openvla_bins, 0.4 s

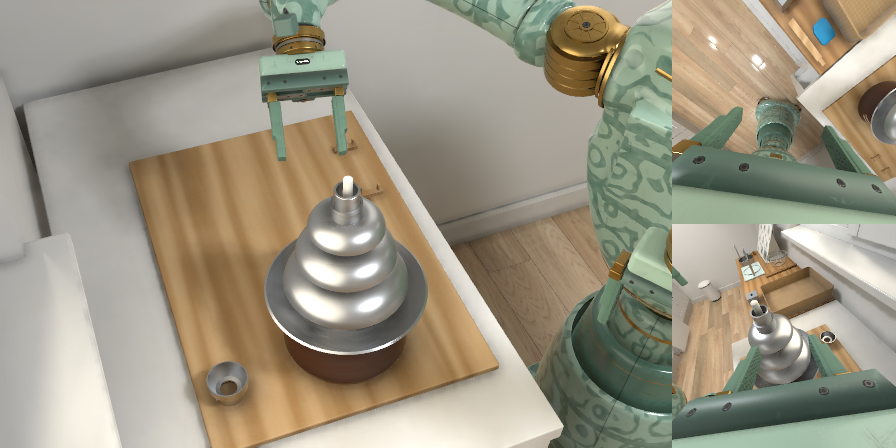R -31 -97 1088, 12 97 -19, -99 11 -9, 66. L 338 119 886, 0 68 74, -81 -44 40, 110. Base. Camera 1045, 0 -68 -74

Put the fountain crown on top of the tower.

127 105 149 128 138 139 154 128 128 128 128 128 128 255 127 123 143
